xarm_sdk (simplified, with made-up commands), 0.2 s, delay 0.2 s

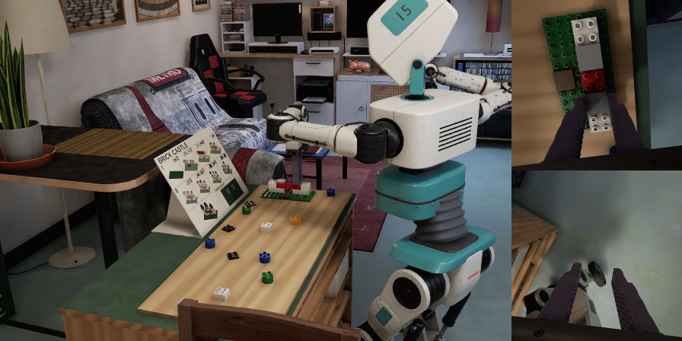R 280 -370 194, 0 0 -100, -63 -78 0, 44. L 536 60 73, 0 0 -100, 51 -86 0, 31. Base. Camera -897 1406 803, 74 -59 -33, -64 -77 -4
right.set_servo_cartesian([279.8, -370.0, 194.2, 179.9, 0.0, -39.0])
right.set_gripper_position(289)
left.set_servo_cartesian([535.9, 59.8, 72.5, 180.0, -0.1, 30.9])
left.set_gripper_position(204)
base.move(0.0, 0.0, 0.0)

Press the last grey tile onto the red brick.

right.set_servo_cartesian([280.4, -370.0, 194.1, 179.9, 0.0, -39.0])
left.set_servo_cartesian([535.9, 59.8, 71.2, 180.0, -0.1, 30.9])
left.set_gripper_position(315)
